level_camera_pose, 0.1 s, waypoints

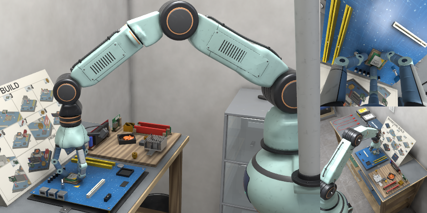R -246 568 1072, 1 100 -1, -37 0 -93, 36, tips 0 -24 146, 24 13 147, -22 13 146. Base. Camera 605, 0 32 95, 100 0 0
R439642518501600499463500407036t500500500i500500500m500500500 B500500500

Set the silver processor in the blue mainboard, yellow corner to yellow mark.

R439642518501600499464499407042t500496500i501502500m497503500 B499500500
